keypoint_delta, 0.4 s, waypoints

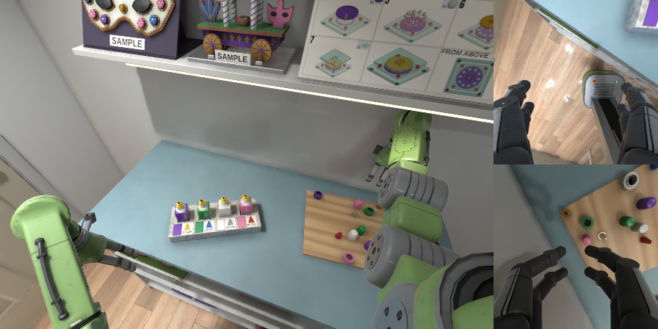R 496 614 539, 0 100 0, -63 0 -78, 26, tips 19 -21 146, 18 21 147, -18 21 147, -18 -21 146. L -388 616 216, 0 100 0, 99 0 17, 126, tips 18 74 147, 18 -74 147, -18 -74 147, -18 74 147. Base. Head -10 45. Camera 780, 0 71 70, 100 0 0

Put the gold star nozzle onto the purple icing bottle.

R509502496501500504495500496t500499500i500500500m500499500r500500500 L509496496498501500498499500 B469445511 E501500
